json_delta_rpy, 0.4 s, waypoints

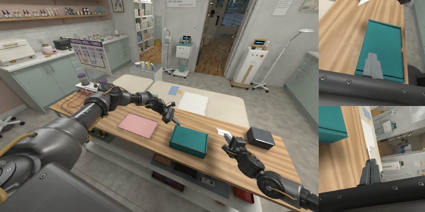R 658 -180 148, 89 34 -31, 33 0 94, 0. L 648 114 138, 5 -79 -61, -100 -5 -3, 0. Base. Camera 128 34 735, 70 30 -65, 40 -92 0

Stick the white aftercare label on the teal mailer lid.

{"right": {"position": {"x": -68.0, "y": 159.5, "z": -1.4}, "rotation": {"roll": 0.3, "pitch": -0.9, "yaw": 0.6}}, "left": {"position": {"x": 0.1, "y": 0.0, "z": 0.5}, "rotation": {"roll": -0.1, "pitch": 0.0, "yaw": 0.0}}}
